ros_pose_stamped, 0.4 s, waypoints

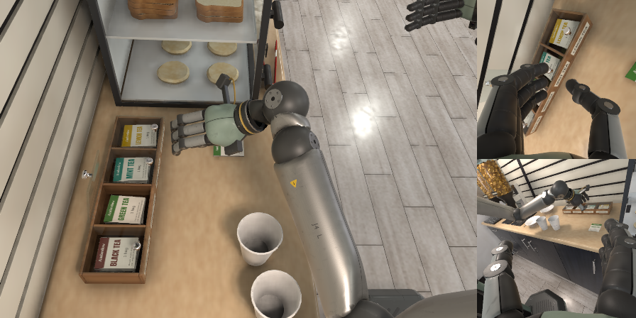R 465 -162 1206, 15 97 -17, 96 -19 -23, 126, tips 0 -75 145, 23 74 147, 0 74 147, -23 74 147. L 709 309 1032, 65 38 -66, -23 -73 -65, 25, tips 0 23 145, 23 -20 147, 0 -20 147, -23 -20 147. Camera 322 617 1630, 38 -47 -80, -72 -69 6
right_pose: {position: {x: 0.4652, y: -0.1615, z: 1.2060}, orientation: {x: -0.634, y: -0.427, z: -0.438, w: 0.473}}
right_gripper: {position: 0.1261}
right_thumb: {thumb_x: 0.0000, thumb_y: -0.0753, thumb_z: 0.1451}
right_index: {index_x: 0.0230, index_y: 0.0736, index_z: 0.1467}
right_middle: {middle_x: 0.0000, middle_y: 0.0736, middle_z: 0.1467}
right_ring: {ring_x: -0.0230, ring_y: 0.0736, ring_z: 0.1467}
left_pose: {position: {x: 0.7090, y: 0.3086, z: 1.0325}, orientation: {x: -0.882, y: 0.225, z: -0.295, w: 0.290}}
left_gripper: {position: 0.0250}
left_thumb: {thumb_x: 0.0000, thumb_y: 0.0227, thumb_z: 0.1447}
left_index: {index_x: 0.0230, index_y: -0.0198, index_z: 0.1467}
left_middle: {middle_x: 0.0000, middle_y: -0.0200, middle_z: 0.1466}
left_ring: {ring_x: -0.0230, ring_y: -0.0203, ring_z: 0.1465}

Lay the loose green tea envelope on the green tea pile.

right_pose: {position: {x: 0.4655, y: -0.1620, z: 1.2058}, orientation: {x: -0.634, y: -0.427, z: -0.438, w: 0.472}}
left_pose: {position: {x: 0.7052, y: 0.2224, z: 0.9948}, orientation: {x: -0.902, y: 0.118, z: -0.339, w: 0.240}}
left_gripper: {position: 0.0199}
left_thumb: {thumb_x: 0.0000, thumb_y: 0.0188, thumb_z: 0.1442}
left_index: {index_x: 0.0230, index_y: -0.0176, index_z: 0.1461}
left_middle: {middle_x: 0.0000, middle_y: -0.0178, middle_z: 0.1461}
left_ring: {ring_x: -0.0230, ring_y: -0.0186, ring_z: 0.1460}
